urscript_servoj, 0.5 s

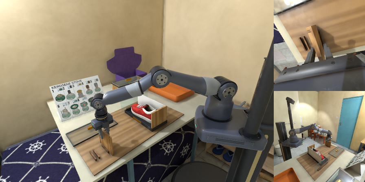R joints -22 80 25 0 76 55, 682 256 896, 0 0 -100, -55 -84 0, 30. Torso joints 581. Base. Camera 286 850 1480, 27 -87 -41, -96 -28 -4
servoj([-0.3892, 1.3893, 0.4279, 0.0023, 1.3227, 0.9667])
rq_move(185)
set_torso([0.581])
set_base([0.000, 0.000, 0.0000])

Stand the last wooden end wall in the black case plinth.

servoj([-0.3895, 1.3924, 0.4219, 0.0017, 1.3270, 0.9673])
rq_move(254)
set_base([0.000, 0.000, 0.0003])
